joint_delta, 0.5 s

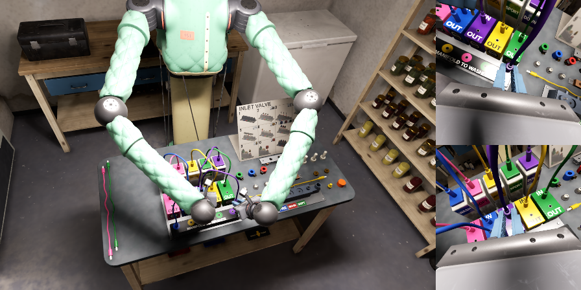R joints 78 16 -101 60 -54 106 -130, 789 -23 155, -80 6 -60, 8 100 0, 13. L joints 76 24 -97 59 -57 96 -123, 848 122 133, -64 -30 -70, -43 90 0, 13. Torso joints 865. Base. Camera 1426 -118 1210, -64 14 -76, 13 99 8

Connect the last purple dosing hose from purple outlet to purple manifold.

R482484483466492490473487 L475484496465486487474487 B500500500
